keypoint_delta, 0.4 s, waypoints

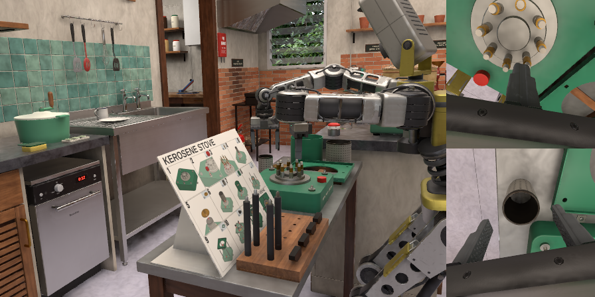R 161 311 1542, 1 100 0, 99 -1 -15, 83. L 252 303 1310, 0 100 0, 2 0 100, 0. Base. Camera 1207, -1 20 98, 100 4 0

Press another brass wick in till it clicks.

R500501501500500498500500499 L497524508500499501500499501 B500500500
